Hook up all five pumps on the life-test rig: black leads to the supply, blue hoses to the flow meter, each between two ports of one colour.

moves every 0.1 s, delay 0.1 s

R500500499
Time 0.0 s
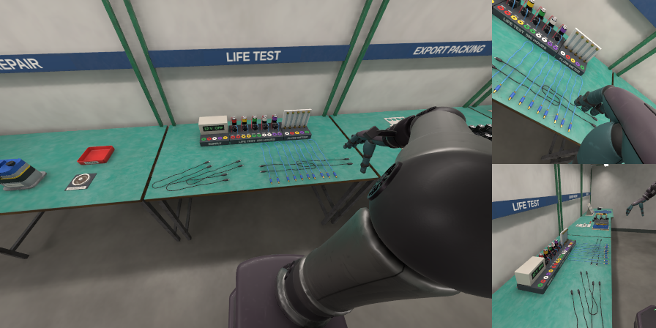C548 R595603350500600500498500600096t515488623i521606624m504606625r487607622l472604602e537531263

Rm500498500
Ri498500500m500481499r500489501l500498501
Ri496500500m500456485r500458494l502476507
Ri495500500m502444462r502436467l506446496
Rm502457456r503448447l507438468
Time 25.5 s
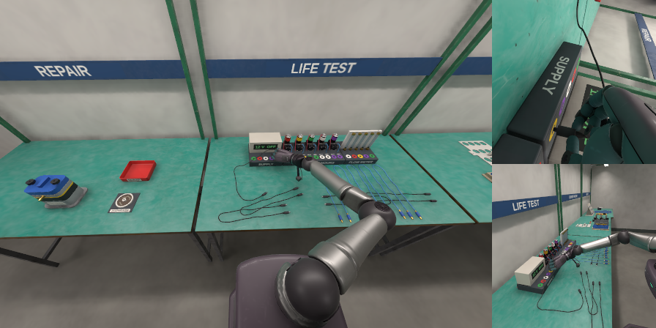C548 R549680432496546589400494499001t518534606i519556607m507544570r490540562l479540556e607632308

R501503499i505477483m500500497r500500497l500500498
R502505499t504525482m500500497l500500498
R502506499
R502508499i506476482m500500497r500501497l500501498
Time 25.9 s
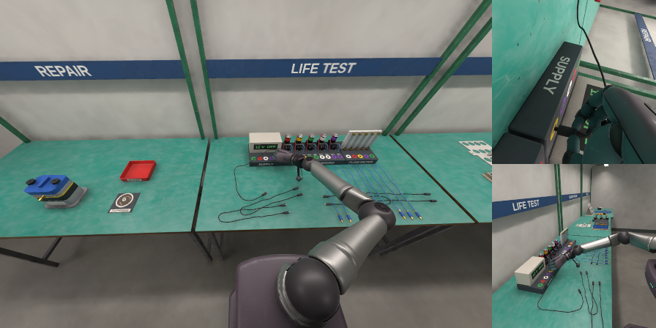C548 R550680432496546589400494498000t517535606i519557608m507544566r490540559l479540554e607632308

R502510500
R503511500
R505511499t505524483m500501498r500501499l500501499
R506510498
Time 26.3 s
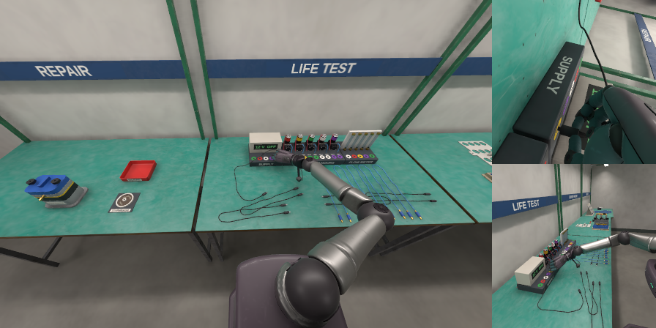C548 R550681432495545589400493498000t515536605i518557608m507544564r490541557l478541552e607634308

R505511497
R503511498i506475481r499501499l500501499
R500511499
R500510500
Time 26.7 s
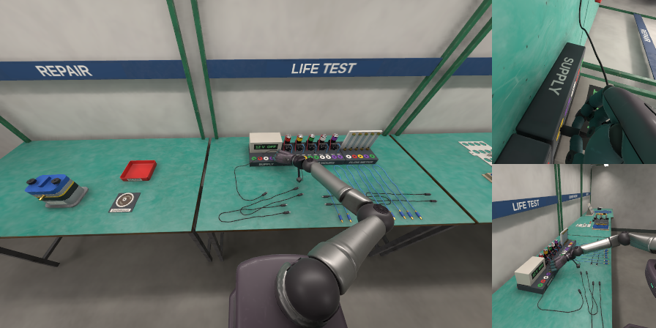C548 R551682432495546589400493498000t514537605i518558609m507545562r490542556l478542551e607635308

R502509500
R505509500
R507509500
R507507499
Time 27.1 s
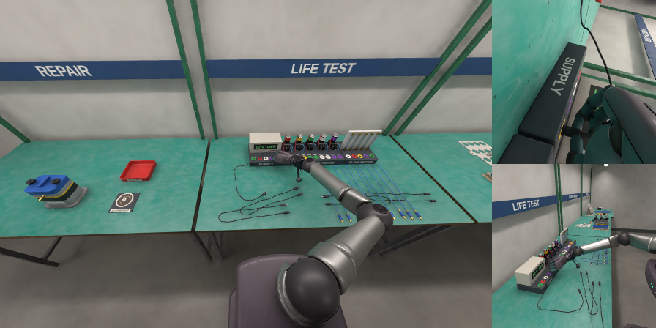C548 R551682432495546589400493498000t514537605i518558609m507545562r490542556l478542551e607635308

R502502498
R498498498t507522485i506475481r500501500
R498497498t506515491i504483488m500499504r500499502l501498502
Rt504502500i501497496m500500507r500499506l502496504
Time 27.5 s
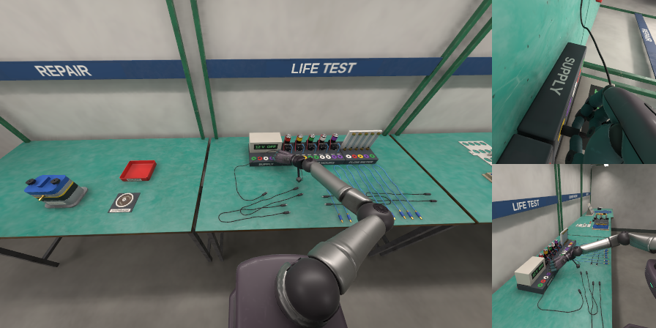C548 R550682432496546589400493498000t515537605i518557609m507545562r490543556l478542551e607634308

Rt503494501i500506499m500499510r500498509l501497507
Rt502493501i499507499m499500508l500499504
Rt502493501i499507500l500500503
Rt500497500i499503500m500500502r500500502l500500502
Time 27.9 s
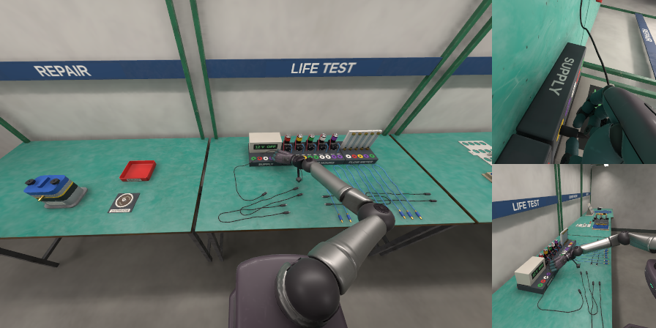C548 R550682431496546589400494498007t517531606i518563607m506544573r490540564l478539557e607634307

R499499499t500500499
R499498499t500501499i500499500
R498496499t500501500
R498494499l501500501
hold
